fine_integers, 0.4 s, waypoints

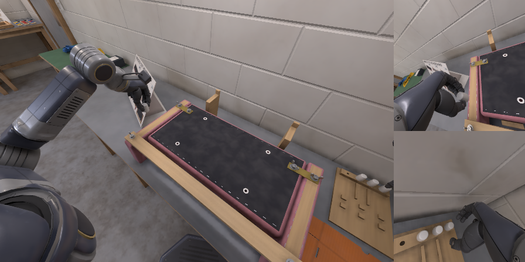R 453 -719 94, 0 1 -100, 26 -96 -1, 47, tips 15 16 125, 23 78 125, 6 77 125, -10 40 66, -21 39 60. L 521 282 303, 0 0 -100, -100 0 0, 14, tips 14 -32 124, 23 -62 125, 6 -59 125, -10 -43 56, -22 -42 51. Base. Camera 111 11 659, 66 11 -75, 16 -99 0
45301,-71907,9450,-31077,-4165,52,4656,1498,1578,12454,2340,7759,12550,640,7708,12527,-966,4032,6561,-2097,3909,5959,52123,28161,30290,22208,-22218,-7,1382,1391,-3161,12429,2329,-6188,12535,584,-5898,12483,-1009,-4323,5585,-2184,-4169,5069,0,0,0

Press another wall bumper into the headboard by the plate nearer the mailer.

46220,-73276,7543,-31137,-4155,-13,3735,1500,2052,12453,2340,7270,12551,639,7289,12526,-974,4038,6595,-2112,3915,5989,52130,28162,30291,22205,-22215,-12,58,1654,-4788,11910,2136,-5000,12135,581,-5456,12279,-1021,-4350,5568,-2127,-4130,5104,-1,1,7
